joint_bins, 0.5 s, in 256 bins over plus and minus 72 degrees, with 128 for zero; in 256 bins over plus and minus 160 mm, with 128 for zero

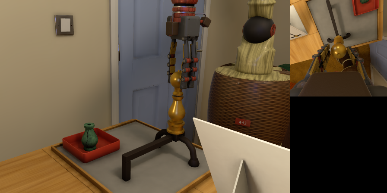R joints 17 9 33 85 0 53 16, 580 -168 260, 0 0 -100, -55 -84 0, 62. Torso joints 265. Camera 1298 69 428, -86 -42 -29, -44 90 3

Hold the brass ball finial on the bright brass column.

128 128 128 128 128 128 29 120 128
